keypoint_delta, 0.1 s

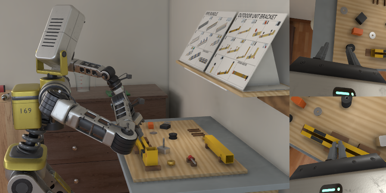R -29 568 1830, 38 83 41, 73 0 -69, 7. L -84 520 2169, 53 85 3, 6 0 -100, 56. Base. Camera 1431, 0 21 98, 100 1 0

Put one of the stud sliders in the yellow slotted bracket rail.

R510498452503502494493502503 L500500500499500500499499500
